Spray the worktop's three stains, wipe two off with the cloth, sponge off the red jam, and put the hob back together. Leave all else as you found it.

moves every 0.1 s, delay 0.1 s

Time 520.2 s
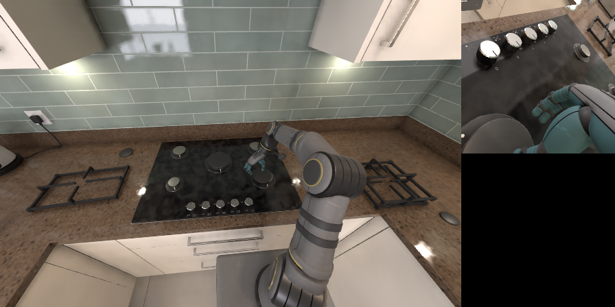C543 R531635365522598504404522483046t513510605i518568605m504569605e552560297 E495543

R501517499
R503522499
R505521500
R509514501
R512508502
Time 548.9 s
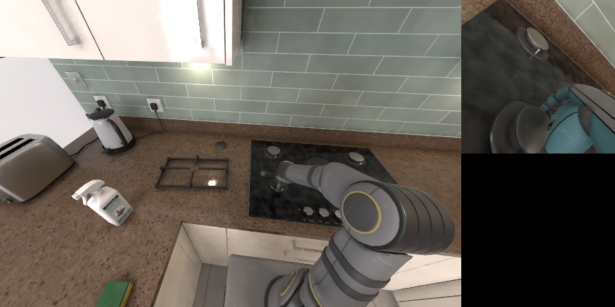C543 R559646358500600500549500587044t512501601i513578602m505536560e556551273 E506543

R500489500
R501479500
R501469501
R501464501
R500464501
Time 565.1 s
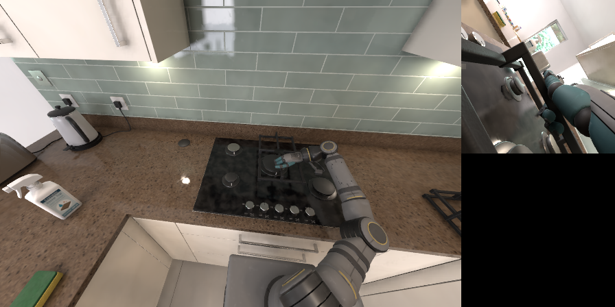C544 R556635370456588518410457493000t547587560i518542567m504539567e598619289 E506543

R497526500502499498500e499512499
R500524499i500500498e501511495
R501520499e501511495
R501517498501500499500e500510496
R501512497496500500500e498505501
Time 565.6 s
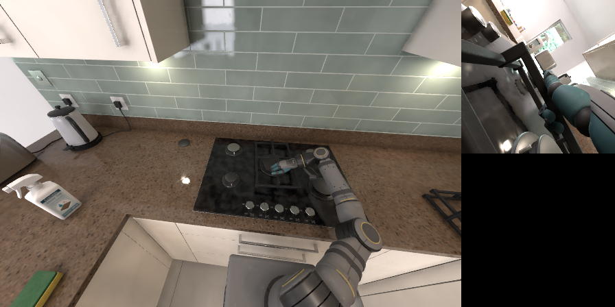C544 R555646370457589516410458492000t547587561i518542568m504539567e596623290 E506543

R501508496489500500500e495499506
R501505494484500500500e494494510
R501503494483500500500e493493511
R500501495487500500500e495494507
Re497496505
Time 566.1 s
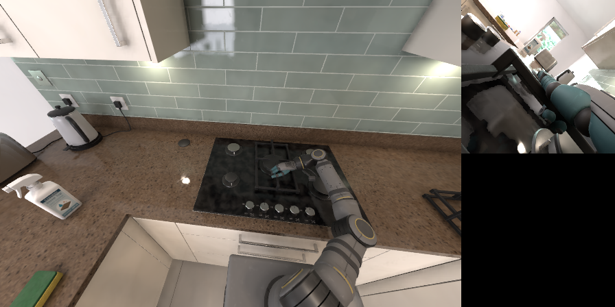C543 R555650368456590501410456500000t552582565i518542567m504540564e594623293 E506543

hold
hold
hold
R500500499499500502500
Ri500504505m500503508
Ri500511513m500513521
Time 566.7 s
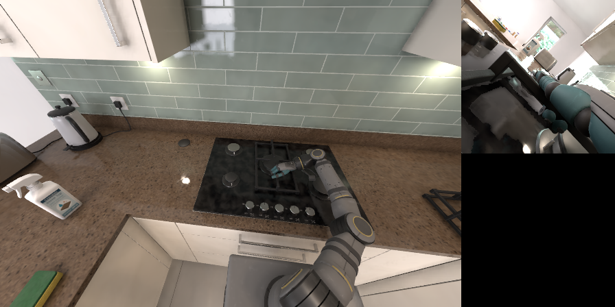C543 R555651368456589497410456502000t554581566i518542567m504540563e594623294 E506543

Ri500515515m500522525
Ri501517512m500521518
Ri501514508m500514508
Ri501508503
Ri500502501
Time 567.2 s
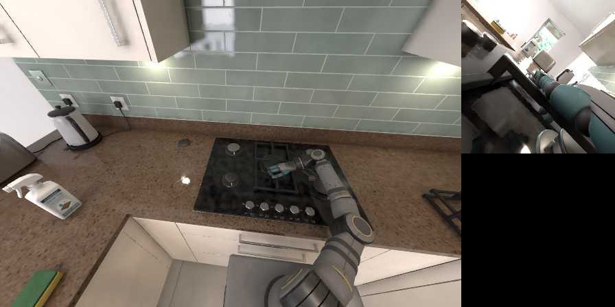C543 R555650368455589496411455502000t554580567i519563586m504564590e593623294 E506543

Ri500499499
hold
R500498500
R500493500
R500486500
R500477500
R500470500
R500467500
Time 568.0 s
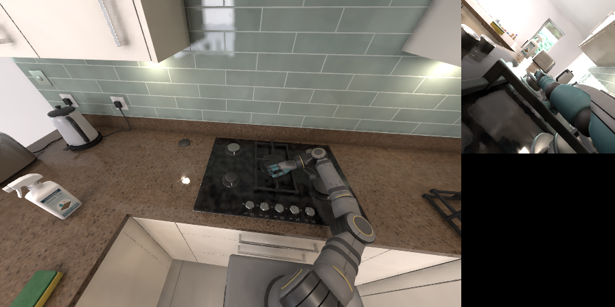C543 R555647368455589496411455502000t554580567i519563586m504565591e594621294 E506543

R500468500
R500477500
hold
hold
hold
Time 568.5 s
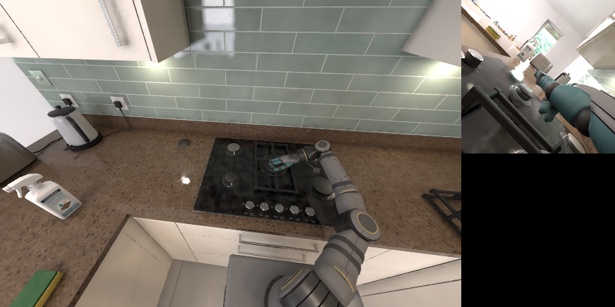C543 R555637368455589496411455502000t554580567i519563586m504565591e594617295 E506543

hold
hold
hold
hold
R499499500
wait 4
B500503500
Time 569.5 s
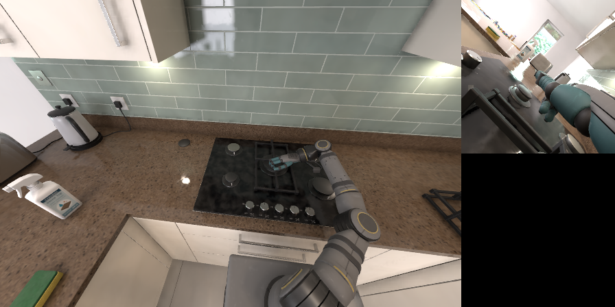C543 R555637368455589496411455502000t554580567i519563586m504565591e594616295 E506543

B500510500
B500520500
B500531500
B500541499
B500550499
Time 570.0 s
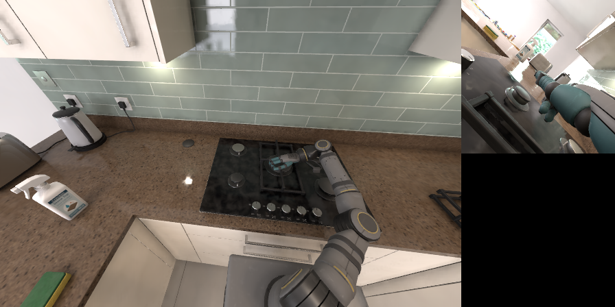C543 R554637368454589496411455502000t554580567i519563586m504565591e593616295 E506543

B499557499
B499563500
B499568500
B500571499
B500572499
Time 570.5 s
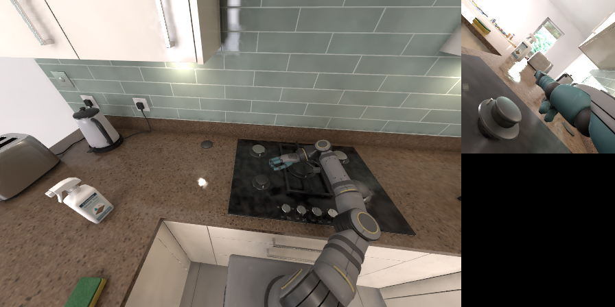C543 R554637368455589496411455502000t554580567i519563586m504565591e597616295 E506543

B500571499
B499570499
B499566499
B500561500
B500555500
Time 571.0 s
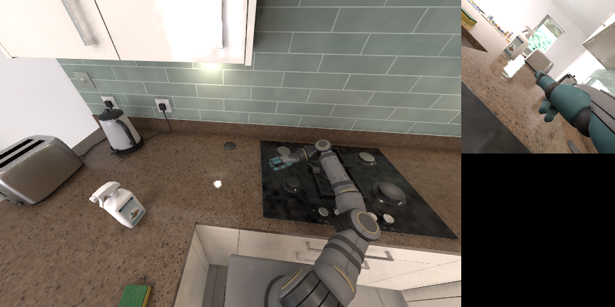C543 R555637368455589496411455502000t554580567i519563586m504565591e598616295 E506543

B500547500
B500538499
B500528499
B500518500
B500508500
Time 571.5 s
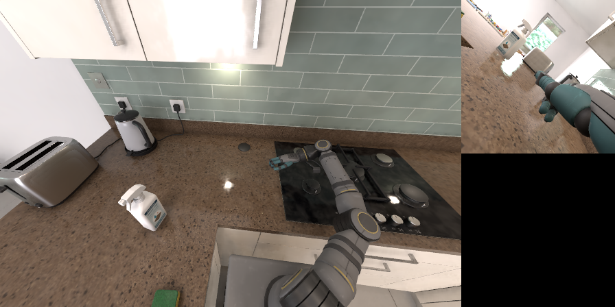C543 R555637368455589496411455502000t554580567i519563586m504565591e596616295 E506543

hold
hold
hold
hold
R491500514501506500500i500505503m500506503
R482501529502512499500
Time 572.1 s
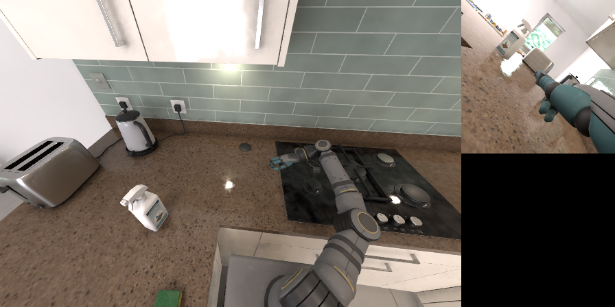C543 R555637368455589496411455502000t554580567i519563586m504565591e594616295 E506543

R473502545502518499500i500504502
R468503554503522498500
R466503559503525498500
R466503560504527498500
R468503559504527498500
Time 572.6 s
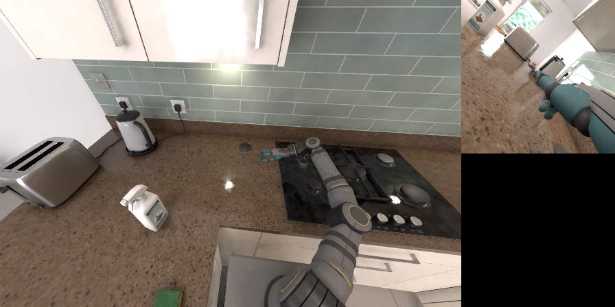C543 R546638383457590507412456520000t554580567i519567588m504570594e589615300 E506543

R471503557504528498500e482497515
R474503555504528498500e481497515
R476503552504528497500
R478503549503527497500
R480503545503527497500
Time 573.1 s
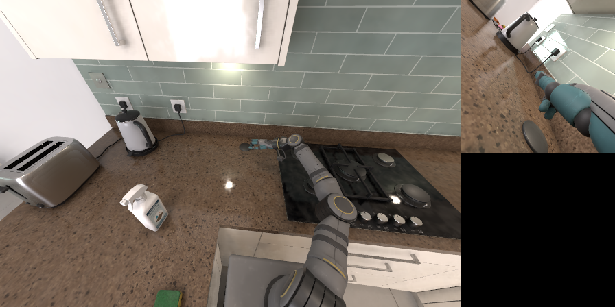C543 R534639407467591526425458550000t554580567i519568588m504570594e580612307 E506543

R483503542503527497500
R484502538503528496500
R486502534503528496500
R488503531502527496500
R490503526502527496500
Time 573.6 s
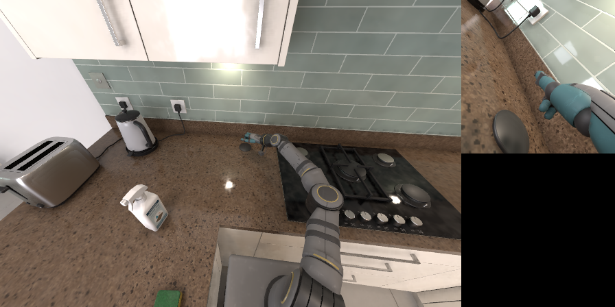C543 R528641422481591537442460571000t554580567i519568588m504571594e573607311 E506543

R491503522502527496500
R492501517502527496500e451466507
R494500514501527496500e446473505
R495498510501527496500
R495498506501527496500
